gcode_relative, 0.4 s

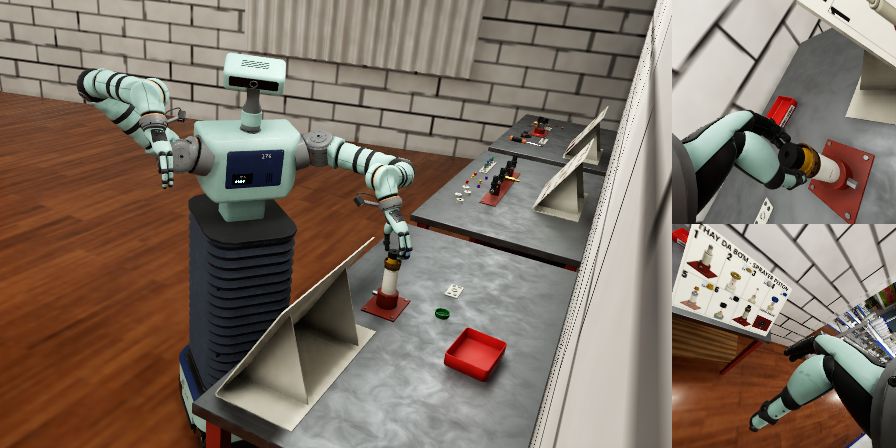R 420 -337 353, 0 0 -100, 100 0 0, 81, tips 13 -10 103, 18 89 104, 3 90 105. L 620 227 173, 0 1 -100, -98 -19 0, 41, tips 11 -11 104, 19 -64 105, 4 -65 105. Base. Camera 1769 -571 850, -81 43 -40, 43 90 10

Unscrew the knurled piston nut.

T1 G91 G1 X0.0 Y0.2 Z0.0
T2 G91 G1 X-1.0 Y-0.5 Z0.1 A-0.3 B-0.2 C-40.4 S44.3
T2 M100 (thumb) 1.1 -0.6 0.4
T2 M100 (index) -0.5 1.4 0.2
T2 M100 (middle) 0.0 1.8 0.2
